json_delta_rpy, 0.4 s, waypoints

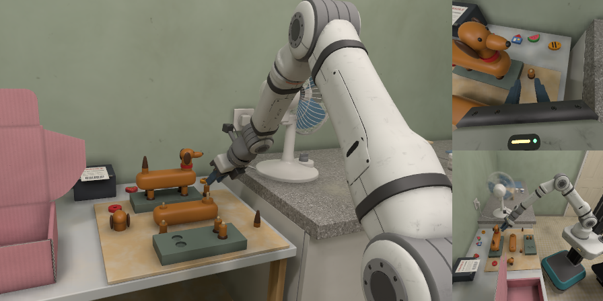R 708 -300 81, 69 -1 -73, -1 -100 0, 28. Camera -6 389 445, 67 -69 -26, -70 -71 5

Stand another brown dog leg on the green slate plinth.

{"arm": {"position": {"x": 46.0, "y": -10.8, "z": -5.8}, "rotation": {"roll": -0.2, "pitch": -1.6, "yaw": 0.7}}}
